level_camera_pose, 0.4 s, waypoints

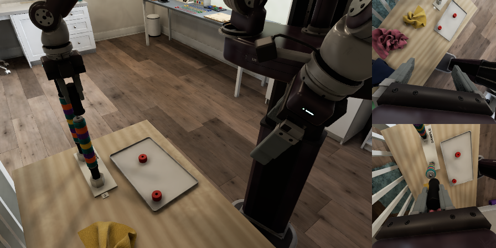R -324 362 620, 2 100 0, 85 -1 52, 27. L 142 261 325, -29 92 28, 47 -12 87, 94. Base. Camera 763, 0 60 80, 100 0 0
R419590405502600500585499552027 L535565331471592528547488587094 B500500500

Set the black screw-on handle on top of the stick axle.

R419590405501600500585499552000 L536565331471592528547488587094
